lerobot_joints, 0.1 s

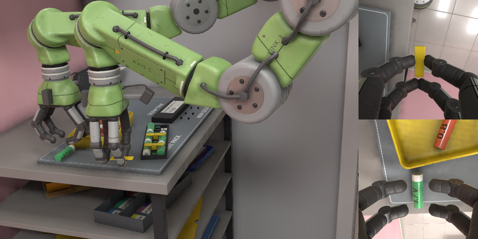R joints -30 35 23 34 37 -113 -117, 571 84 42, 0 0 -100, -100 -7 0, 26, tips 18 -21 130, 18 21 131, -18 21 130, -18 -21 130. L joints -6 -29 52 90 119 149 48, 394 167 62, 0 0 -100, -23 97 0, 7, tips 19 13 146, 18 -10 146, -18 -5 146, -18 5 145. Torso joints 789. Base. Camera -79 899 425, 39 -86 -32, -92 -39 -5
{"right_j1.pos": -29.8, "right_j2.pos": 35.2, "right_j3.pos": 22.7, "right_j4.pos": 34.2, "right_j5.pos": 36.9, "right_j6.pos": -112.8, "right_j7.pos": -117.1, "right_grip.pos": 20, "right_thumb_x.pos": 18.3, "right_thumb_y.pos": -20.9, "right_thumb_z.pos": 130.4, "right_index_x.pos": 18.4, "right_index_y.pos": 20.8, "right_index_z.pos": 130.8, "right_middle_x.pos": -18.4, "right_middle_y.pos": 21.3, "right_middle_z.pos": 130.3, "right_ring_x.pos": -18.4, "right_ring_y.pos": -21.1, "right_ring_z.pos": 130.2, "left_j1.pos": -5.7, "left_j2.pos": -28.6, "left_j3.pos": 51.8, "left_j4.pos": 89.9, "left_j5.pos": 118.9, "left_j6.pos": 149.4, "left_j7.pos": 47.7, "left_grip.pos": 5, "left_thumb_x.pos": 19.1, "left_thumb_y.pos": 12.8, "left_thumb_z.pos": 146.4, "left_index_x.pos": 18.4, "left_index_y.pos": -10.0, "left_index_z.pos": 146.3, "left_middle_x.pos": -18.4, "left_middle_y.pos": -4.6, "left_middle_z.pos": 145.5, "left_ring_x.pos": -18.4, "left_ring_y.pos": 5.0, "left_ring_z.pos": 145.3, "t1.pos": 789.4, "forward.pos": 0.0, "left.pos": 0.0, "turn_left.pos": 0.0}

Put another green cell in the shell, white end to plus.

{"right_j1.pos": -29.8, "right_j2.pos": 35.3, "right_j3.pos": 22.1, "right_j4.pos": 34.2, "right_j5.pos": 36.5, "right_j6.pos": -111.8, "right_j7.pos": -117.4, "right_grip.pos": 21, "right_thumb_x.pos": 18.3, "right_thumb_y.pos": -21.0, "right_thumb_z.pos": 130.4, "right_index_x.pos": 18.4, "right_index_y.pos": 21.2, "right_index_z.pos": 130.1, "right_middle_x.pos": -18.4, "right_middle_y.pos": 21.4, "right_middle_z.pos": 130.3, "right_ring_x.pos": -18.4, "right_ring_y.pos": -21.3, "right_ring_z.pos": 130.2, "left_j1.pos": -5.6, "left_j2.pos": -28.6, "left_j3.pos": 51.8, "left_j4.pos": 89.9, "left_j5.pos": 118.9, "left_j6.pos": 149.4, "left_j7.pos": 47.7, "left_grip.pos": 0, "left_thumb_x.pos": 19.1, "left_thumb_y.pos": -7.2, "left_thumb_z.pos": 136.4, "left_index_x.pos": 17.4, "left_index_y.pos": 19.0, "left_index_z.pos": 130.2, "left_middle_x.pos": -18.4, "left_middle_y.pos": 21.5, "left_middle_z.pos": 129.3, "left_ring_x.pos": -18.4, "left_ring_y.pos": -20.4, "left_ring_z.pos": 130.0, "t1.pos": 789.4, "forward.pos": 0.1, "left.pos": 0.2, "turn_left.pos": 0.0}
